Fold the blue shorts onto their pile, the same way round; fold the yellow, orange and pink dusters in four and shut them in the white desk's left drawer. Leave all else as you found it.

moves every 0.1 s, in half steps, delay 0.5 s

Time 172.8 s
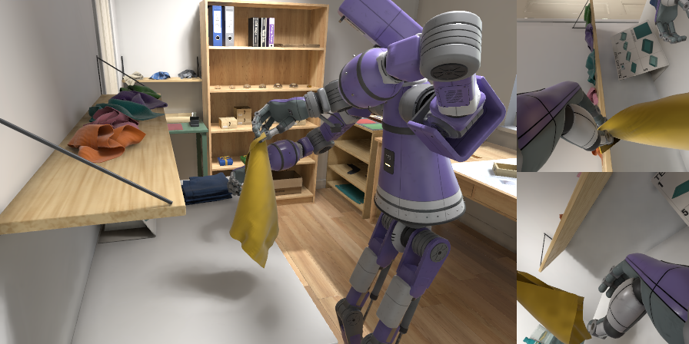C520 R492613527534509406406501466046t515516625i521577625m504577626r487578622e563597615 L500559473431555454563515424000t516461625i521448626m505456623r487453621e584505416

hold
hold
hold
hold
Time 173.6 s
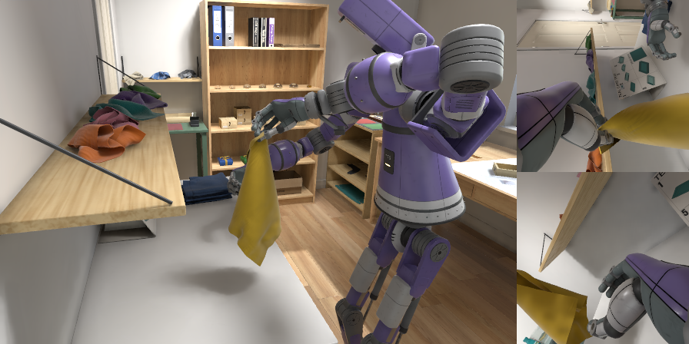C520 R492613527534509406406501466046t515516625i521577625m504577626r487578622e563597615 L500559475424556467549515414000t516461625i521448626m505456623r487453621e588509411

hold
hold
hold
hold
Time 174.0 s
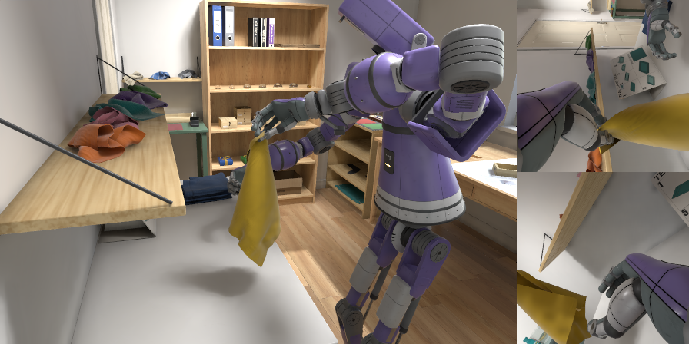C520 R492613527534509406406501466046t515516625i521577625m504577626r487578622e563598615 L500559475424556467549515414000t516461625i521448626m505456623r487453621e588509411

hold
hold
hold
hold
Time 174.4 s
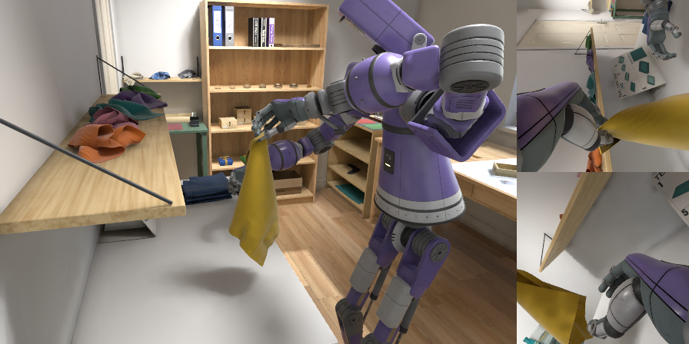C520 R492613527534509406406501466046t515516625i521577625m504577626r487578622e563598615 L500559475424556467549515414000t516461625i521448626m505456623r487453621e588509411

hold
hold
hold
hold
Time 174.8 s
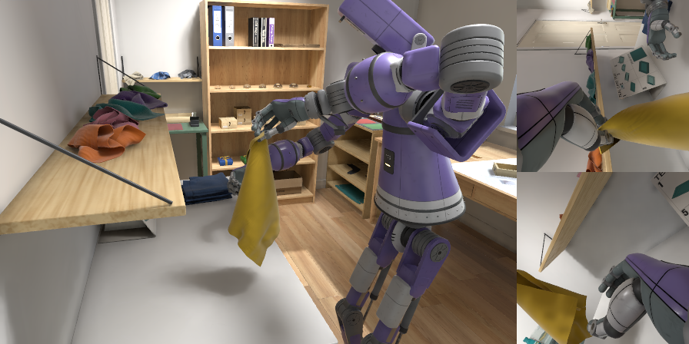C520 R492613527534509406406501466046t515516625i521577625m504577626r487578622e563597615 L500559475424556467549515414000t516461625i521448626m505456623r487453621e588509411

hold
hold
hold
hold
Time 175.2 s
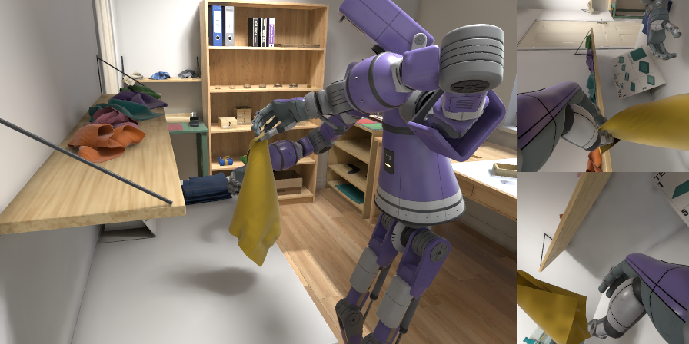C520 R492613527534509406406501466046t515516625i521577625m504577626r487578622e563597615 L500559475424556467549515414000t516461625i521448626m505456623r487453621e588509411

hold
hold
hold
hold
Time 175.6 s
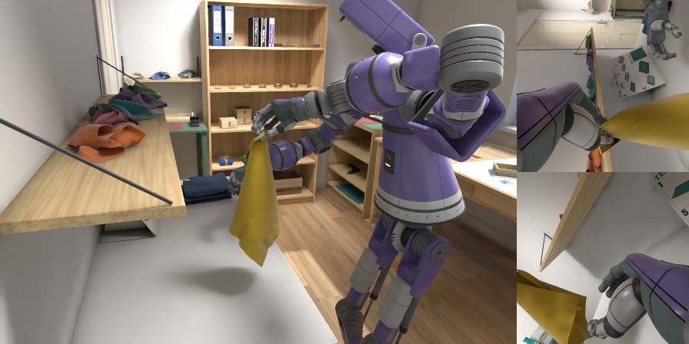C520 R492613527534509406406501466046t515516625i521577625m504577626r487578622e563597615 L500559475424556467549515414000t516461625i521448626m505456623r487453621e588509411

hold
hold
hold
hold
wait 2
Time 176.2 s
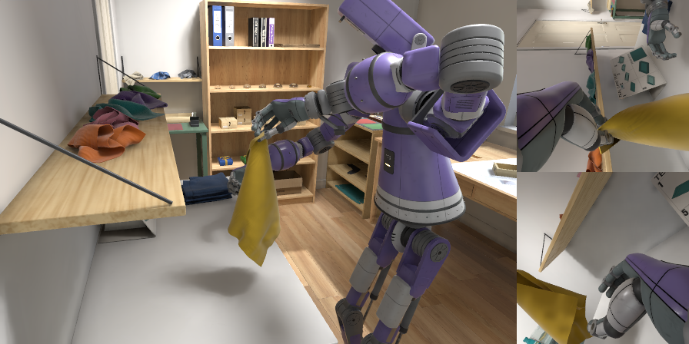C520 R492613527534509406406501466046t515516625i521577625m504577626r487578622e563597615 L500559475424556467549515414000t516461625i521448626m505456623r487453621e588509411

R502500497t500505500i500495500m500495500r500495500 L498500499500510500500
R501498494498502499500 L498498499500518500500
R503498490t500505500m500495500r500495500 L498498496500522500500
R503498490497502501500t500501500i499500500m500499500r500497500 L497498494502522501500
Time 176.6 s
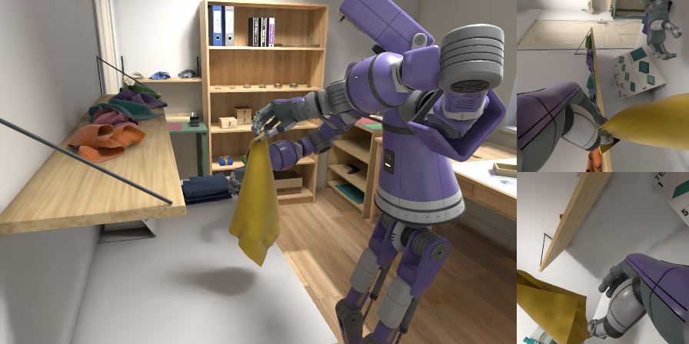C520 R492613527534509406406501466046t515516625i521577625m504577626r487578622e563597615 L500559475424556467549515414000t516461625i521448626m505456623r487453621e588509411

R502498492t500509498i500496499m500497499r500498500 L496498495502524501500
R502498492500502500500t500502500i500498500m500498500 L496498495503524499500
R502498492500502500500t500505499i500497500m500498499 L496498495503524499500
R504500493498502499500t501511497i500494499m500496499 L496498495502522501500
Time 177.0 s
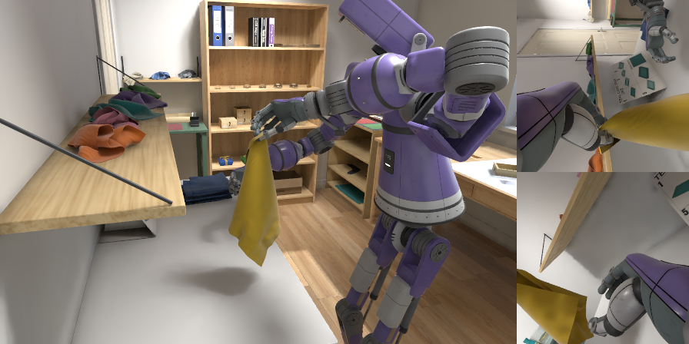C520 R492613526533508406406501467037t515521625i521573625m504572626r487573622e563598614 L500559475421556474540515410000t516461625i521448626m505456623r487453621e591510409

R502500492t500498500i500500501m499500500 L496500495502522501500
R503498490498502499500i500501501m500501501 L497500498500524500500
R503498490t499492502i500503501 L495498497500524500500
R502498492500502500500 L495498497500524500500
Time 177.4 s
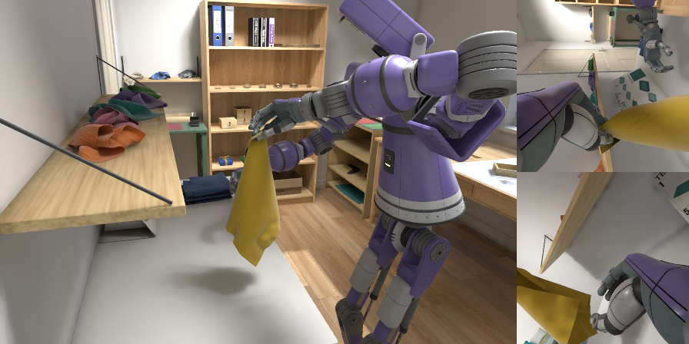C520 R492612525532508406405500468030t515525624i521570625m504570625r487571622e563598614 L499558475418556487526516405000t516461625i521448626m505456623r487453621e594512408

R502498492500502500500 L496498495503522499500
R502498492498502499500 L496498495503522499500
R502500492498502499500 L495498497502522501500
R502498492497502501500 L493498496500524500500e485508503
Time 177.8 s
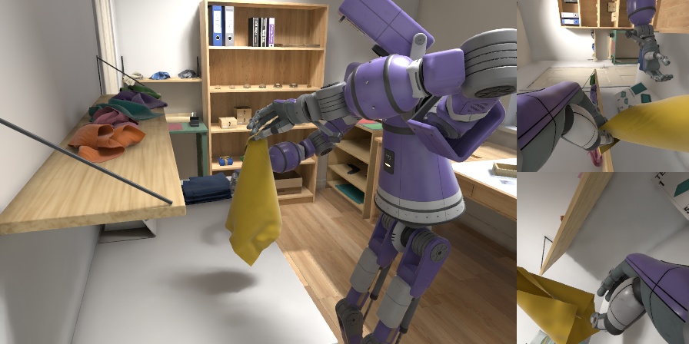C520 R493612523531507405405500469029t515525624i521570626m504570625r487571622e564599614 L498558474417555501510517402000t516461625i521448626m505456623r487453621e595511407

R502498492 L493498496500524500500e486518496
R502498492498502499500 L496500495503522499500e483520497
R503498490 L496498495503522499500e484524495
R503498490500502500500 L495498497502522501500
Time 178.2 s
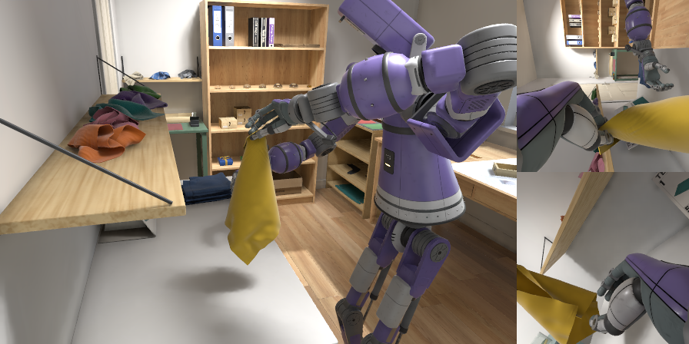C520 R494612521530506405405500470032t515523624i521570626m504570626r487571622e564600613 L497558474418555515495518402000t516461625i521448626m505457623r487453621e595509409

R502498492499502502500 L493498496502522501500e478526499
R502498492498502499500 L493500496502524501500e475530499
R502498492498502499500 L493500496502524501500
R503496490 L495496497502524501500
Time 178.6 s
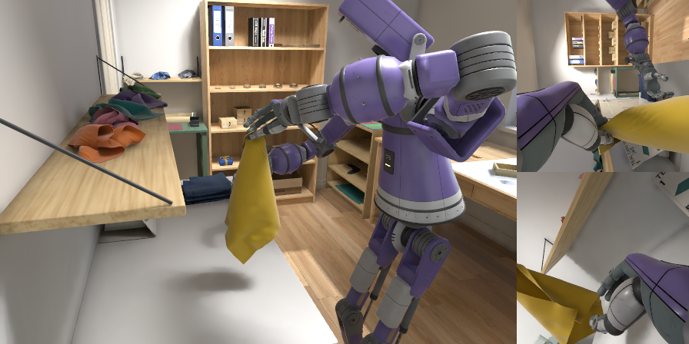C520 R494611519529505404404500471032t515523624i521570626m504570626r487571622e565601613 L496557474422555531476520405000t516461625i521448626m505457623r487453621e591513408

R505500491500502500500 L494498499500522500500
R504500493498502499500 L492498498500522500500
R502500492 L492498498502522501500
R502498492498502499500 L495500497503522499500
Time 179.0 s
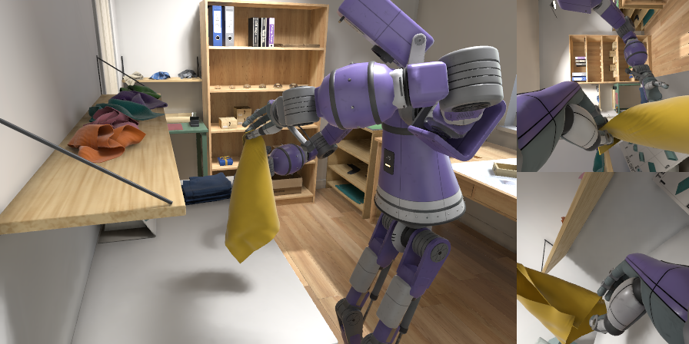C520 R494611518527504404404500473032t515523624i521570626m504570626r487571622e565601612 L495557474428554543461520410000t516461625i521448626m505457623r487453621e586518408

R501498494 L497500498502514501500
hold
L500498500500500500500
L500500500
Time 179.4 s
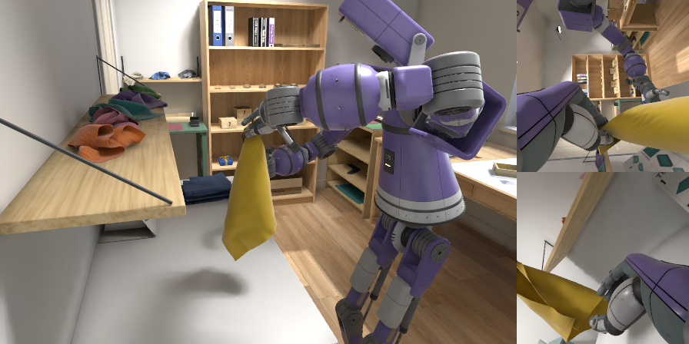C520 R495610516526503404403500474032t515523624i521570626m504570626r487571622e566602612 L494556474435554553449521417000t516462625i521448626m505457623r487453621e581519411

hold
hold
hold
hold
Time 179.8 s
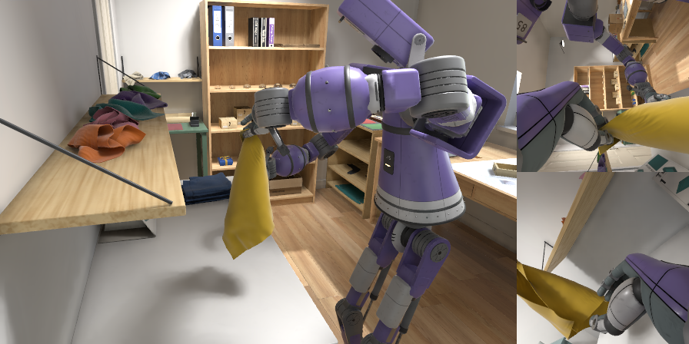C520 R495610515525503403403500475032t515523624i521570626m504570626r487571622e566602611 L494556474439553559442521421000t516462625i521448626m505457623r487453621e577521413

hold
hold
hold
hold
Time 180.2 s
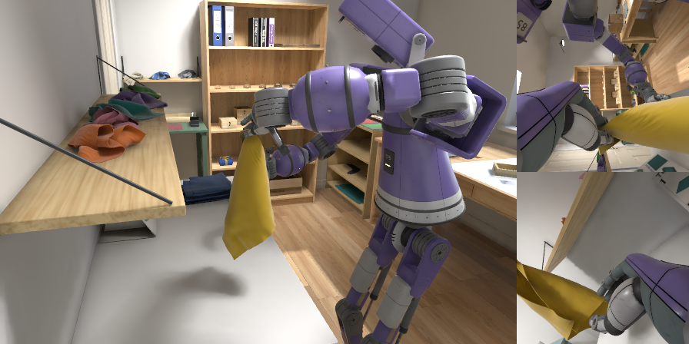C520 R495610515525503403403500475032t515523624i521570626m504570626r487571622e566602611 L494556473440553559442521421000t516462625i521448626m505457623r487453621e577521413

hold
hold
hold
hold
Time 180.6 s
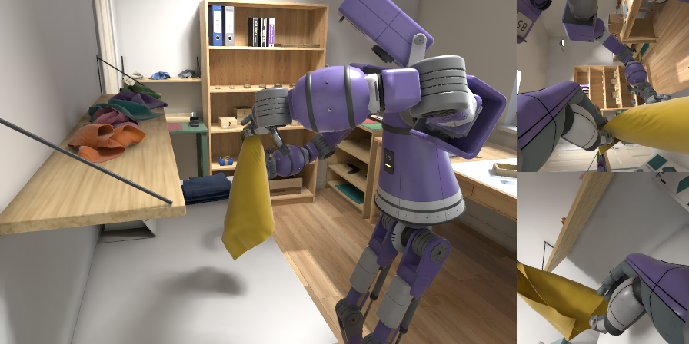C520 R495610515525503403403500475032t515523624i521570626m504570626r487571622e566602611 L494556474439553559442521421000t516462625i521448626m505457623r487453621e577521413

hold
hold
hold
hold
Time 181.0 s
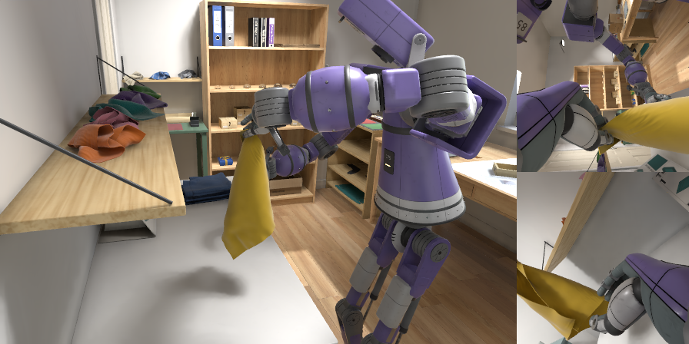C520 R495610515525503403403500475032t515523624i521570626m504570626r487571622e566602611 L494556473439553559442521421000t516462625i521448626m505457623r487453621e577521413

hold
hold
hold
hold
hold
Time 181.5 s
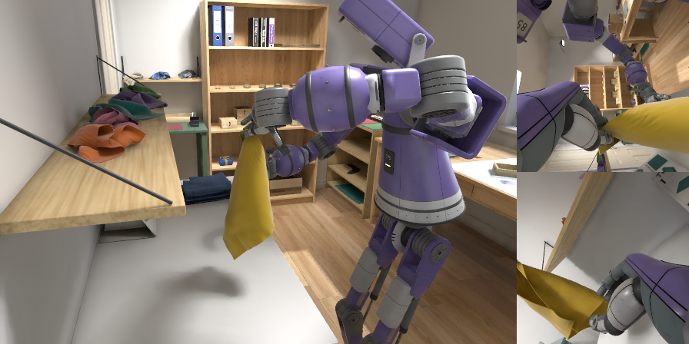C520 R495610515525503403403500475032t515523624i521570626m504570626r487571622e566602611 L494556473439553559442521421000t516462625i521448626m505457623r487453621e577521413

hold
R500496479502490501500
R500492461503480502500
R498488448503472502500
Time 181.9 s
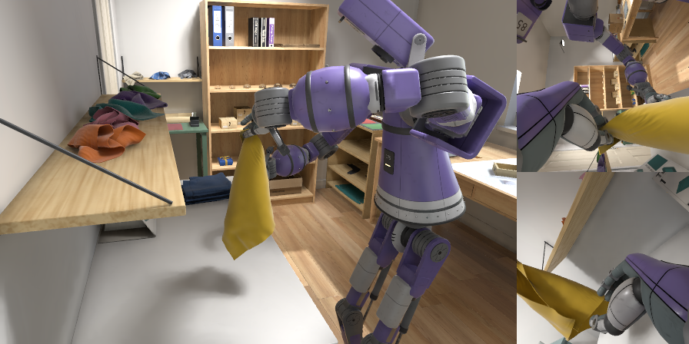C520 R495610515525503403403500475032t515523624i521570626m504570626r487571622e566602611 L494556473439553559442521421000t516462625i521448626m505457623r487453621e577521413

R498490448505472503500
R500488449505474503500e443486462
R501488447503474502500e445486459
R501488447503474502500
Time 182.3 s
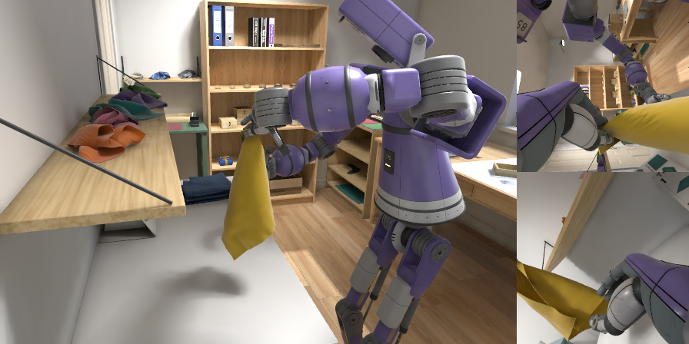C520 R496610513530504405405500470032t515523624i521570626m504570626r487571622e562602609 L494556474439553559442521421000t516462625i521448626m505457623r487453621e577521413

R502490448503474502500
R505494459503484502500
R513500470
R518504476
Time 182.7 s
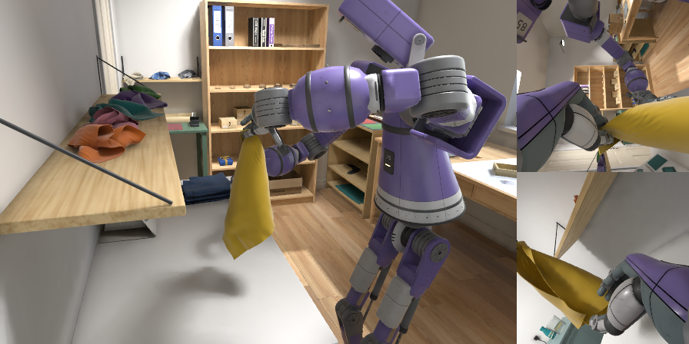C520 R496608502547507412412499453032t515523624i521570626m504570626r487571622e551599601 L494556473439553559442521421000t516462625i521448626m505457623r487453621e577521413

R520502477500500500500
R518502476
R518502476
R518504476
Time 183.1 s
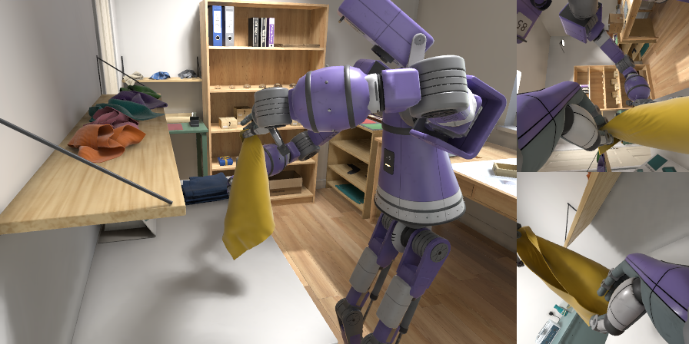C520 R497606493559509420420500440032t515523624i521570626m504570626r487571622e545598594 L494556473439553559442521421000t516462625i521448626m505457623r487453621e577521413

R517502478
R511502485
hold
R500500500
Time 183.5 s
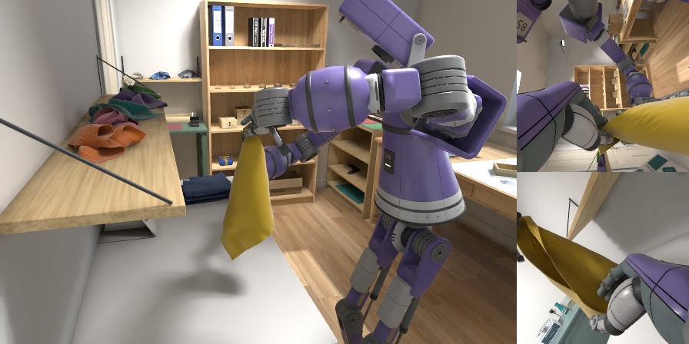C520 R501607488559509420420500440032t515523624i521570626m504570626r487571622e545600592 L494556473439553559442521421000t516462625i521448626m505457623r487453621e577521413

hold
hold
hold
hold
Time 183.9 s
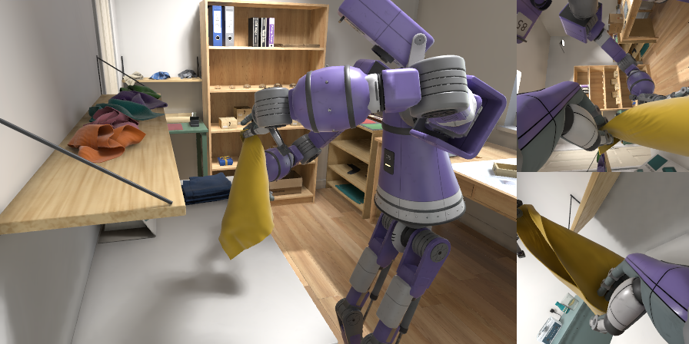C520 R504607485559509420420500440032t515523624i521570626m504570626r487571622e546601591 L494556473439553559442521421000t516462625i521448626m505457623r487453621e577521413

hold
R504500498
R509500496
hold
hold
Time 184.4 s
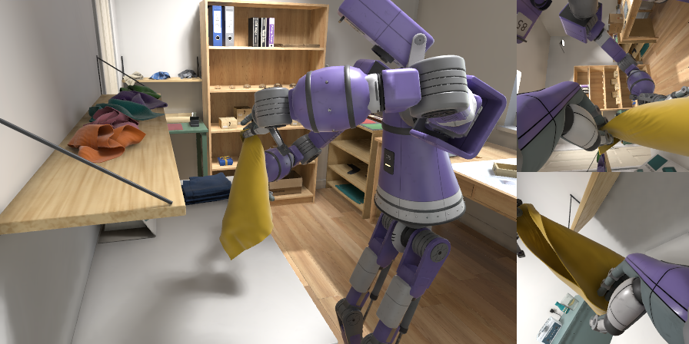C520 R504607485559509420420500440032t515523624i521570626m504570626r487571622e546601591 L494556473439553559442521421000t516462625i521448626m505457623r487453621e577521413

hold
Rt500502500i500498500m500498500r500498500
Rt500506500i500494500m500495500r500495500
Rm500495500r500495500
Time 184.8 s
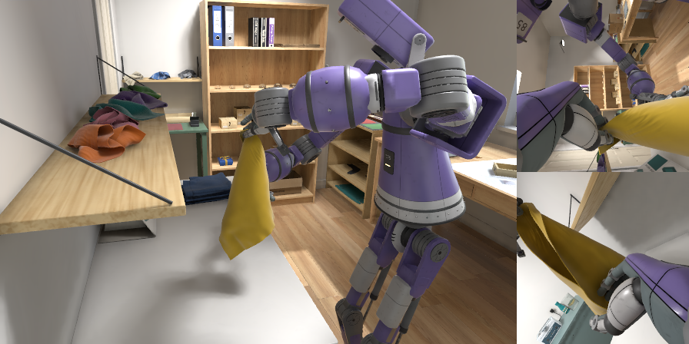C520 R505607484559509420420500440032t515523624i521570626m504570626r487571622e546601591 L494556473439553559442521421000t516462625i521448626m505457623r487453621e577521413

Rt500505500i500494500m500494500r500495500
Rt500504500i500494500m500494500r500495500
Rt500504500i500494500m500494500r500495500
Rt500504500i500494500m500494500r500495500
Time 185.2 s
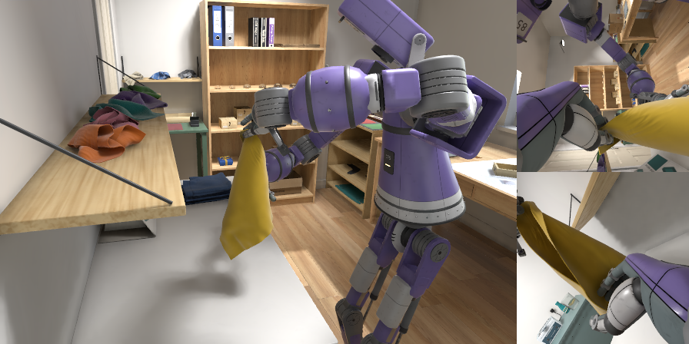C520 R505607484559509420420500440030t515524624i521569626m504569626r487570622e546601592 L494556473439553559442521421000t516462625i521448626m505457623r487453621e577521413

Rt500504500i500494500m500494500r500494500
Rt500504500i500494500m500494500r500494500
Rt500504500i500493500m500494500r500494500
Rt500505500i500493499m500494499r500494500
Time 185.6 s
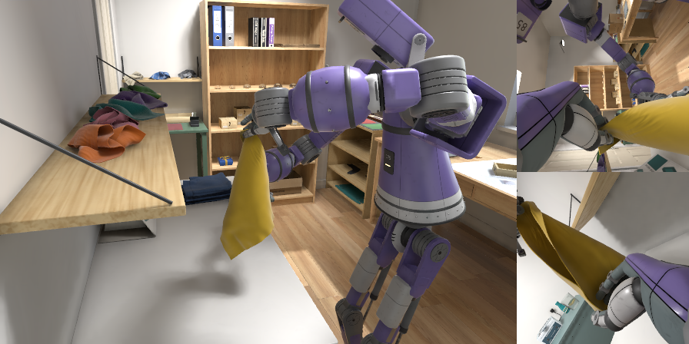C520 R505607484559509420420500440016t515530624i521561626m504562626r487564622e546601592 L494556473439553559442521421000t516462625i521448626m505457623r487453621e577521413

Rt500505500i500493498m500494499r500494500
Rt500505500m500494500r500494500
Rt500506499r500495500
Rt500508498i499498499m500499499
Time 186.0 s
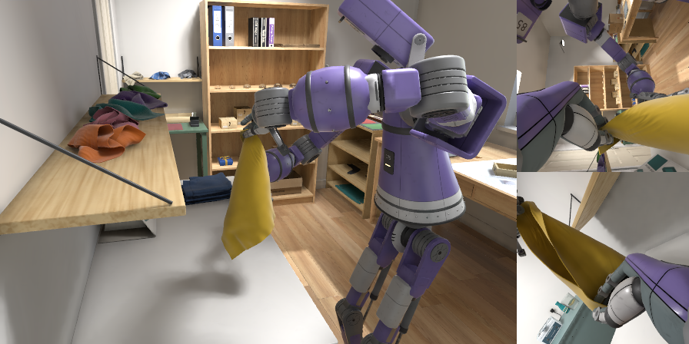C520 R505607484559509420420500440003t515536624i521554626m504554626r487556622e546601592 L494556473439553559442521421000t516462625i521448626m505457623r487453621e577521413

Rt502520493i499489496m500495497
Rt504532485i498482492m501492494
Rt505537480i497477489m501489493
hold
